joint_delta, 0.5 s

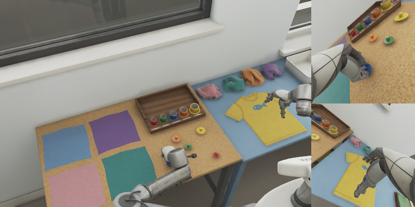R joints 42 71 -13 136 68 -100 58, 548 -330 207, 0 0 -100, 100 0 0, 104, tips 9 -10 133, 25 112 135, 7 113 135, -11 113 131. L joints 64 78 -80 136 37 -67 87, 565 258 30, 0 0 -100, -100 1 0, 22, tips 16 -32 133, 26 -69 135, 7 -71 135, -11 -43 70. Torso joints 568. Base. Camera -161 619 1338, 64 -25 -73, -38 -93 -2

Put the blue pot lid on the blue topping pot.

R501500499499499500500500 L491496499493493508502504t499503501i500497500m500499500r500500501 B500500500
